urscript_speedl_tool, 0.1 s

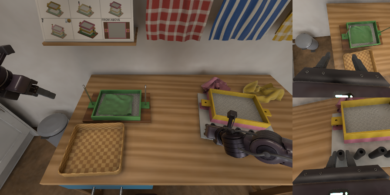R 314 546 314, 15 71 69, 98 0 -21, 28. L -384 341 332, 17 89 42, 97 -8 -23, 69. Base. Head 0 47. Camera 596, 0 73 68, 100 0 0

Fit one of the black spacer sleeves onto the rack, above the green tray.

speedl(in_tool([0.000, 0.000, 0.000, 0.00, 0.00, 0.00]), a=5) # right
rq_move(255) # right
speedl(in_tool([0.000, 0.000, 0.000, 0.00, 0.00, 0.00]), a=5) # left
rq_move(96) # left
set_base([0.000, 0.000, 0.00])
set_head([0.00, 0.00])
